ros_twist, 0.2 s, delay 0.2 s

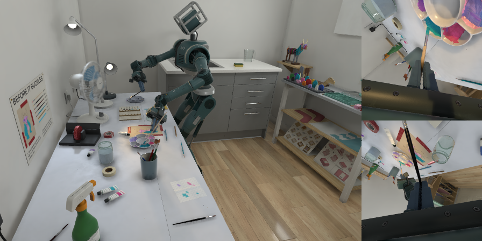R 450 275 205, -14 76 -63, -63 -56 -53, 3. L 431 689 103, 33 81 -49, -81 -2 -58, 7. Base. Camera 572 1831 685, -23 -88 -42, -97 23 3

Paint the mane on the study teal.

right_twist: {linear: {x: 0.000, y: 0.000, z: 0.000}, angular: {x: 0.00, y: 0.00, z: 0.00}}
right_gripper: {position: 0.000}
left_twist: {linear: {x: -0.043, y: -0.199, z: -0.010}, angular: {x: 0.00, y: 0.00, z: 0.00}}
left_gripper: {position: 0.000}
cmd_vel: {linear: {x: 0.000, y: 0.000}, angular: {z: 0.00}}
